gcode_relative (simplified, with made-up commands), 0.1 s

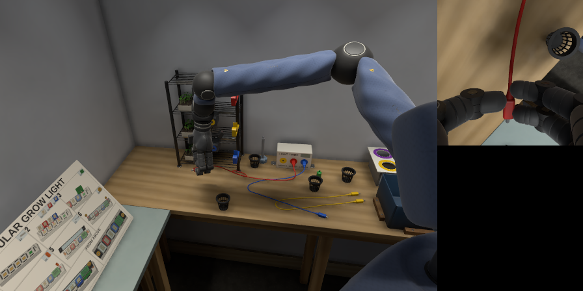R 799 128 141, -2 14 -99, -100 -1 1, 5, tips 0 -16 159, 15 9 160, -15 14 160. Base. Camera -54 334 820, 79 -27 -55, -35 -94 -5

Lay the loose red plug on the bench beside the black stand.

G91 G1 X16.2 Y12.0 Z-10.1 A0.3 B-0.4 C-3.2 S0.0
